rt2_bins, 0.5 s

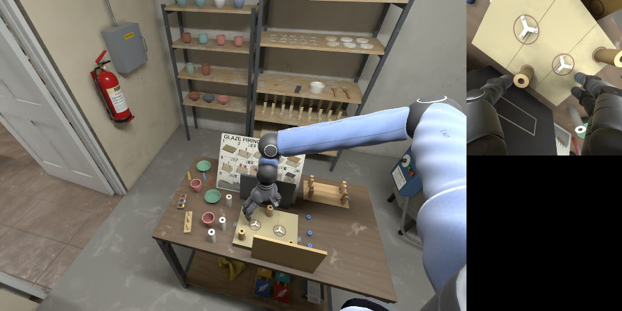R 600 -277 92, 1 -1 -100, -15 99 -1, 116, tips 0 -73 177, 15 67 178, -15 66 178. Base. Camera 137 -29 905, 71 -18 -68, -25 -97 0

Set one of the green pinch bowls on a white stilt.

0 178 205 140 129 130 158 98 128 134 129 128 124 128 128 124 128 128 128 128
